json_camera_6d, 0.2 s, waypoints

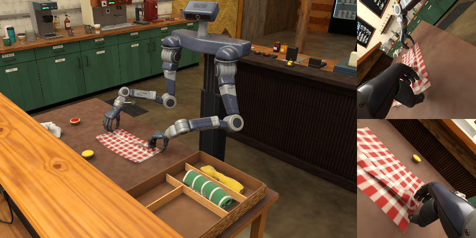R -404 60 1999, -7 94 35, -52 26 -81, 42, tips 15 18 124, 21 75 126, 4 75 125, -13 76 122, -28 78 109. L -115 162 1786, -28 86 42, 75 47 -46, 38, tips 15 -20 124, 21 -73 125, 4 -73 125, -12 -73 122, -28 -76 109. Base. Camera 964, 0 -90 -44
{"right": {"position": [-0.404, 0.060, 1.999], "rotation": [0.850, 0.237, -0.471, -0.523, 0.261, -0.811], "gripper": 0.042, "thumb": [0.015, 0.018, 0.124], "index": [0.021, 0.075, 0.126], "middle": [0.004, 0.075, 0.125], "ring": [-0.013, 0.076, 0.122], "little": [-0.028, 0.078, 0.109]}, "left": {"position": [-0.115, 0.162, 1.786], "rotation": [0.594, -0.190, 0.782, 0.753, 0.472, -0.458], "gripper": 0.038, "thumb": [0.015, -0.020, 0.124], "index": [0.021, -0.073, 0.125], "middle": [0.004, -0.073, 0.125], "ring": [-0.012, -0.073, 0.122], "little": [-0.028, -0.076, 0.109]}, "base": [0.000, 0.000, 0.000]}

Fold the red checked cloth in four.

{"right": {"position": [-0.391, 0.054, 2.010], "rotation": [0.845, 0.238, -0.479, -0.532, 0.286, -0.797], "gripper": 0.042, "thumb": [0.015, 0.018, 0.124], "index": [0.021, 0.075, 0.126], "middle": [0.004, 0.076, 0.125], "ring": [-0.013, 0.076, 0.122], "little": [-0.027, 0.078, 0.109]}, "left": {"position": [-0.108, 0.161, 1.790], "rotation": [0.620, -0.194, 0.760, 0.744, 0.453, -0.491], "gripper": 0.038, "thumb": [0.015, -0.020, 0.124], "index": [0.021, -0.073, 0.125], "middle": [0.004, -0.073, 0.125], "ring": [-0.012, -0.074, 0.121], "little": [-0.028, -0.076, 0.109]}, "base": [0.000, 0.000, 0.000]}
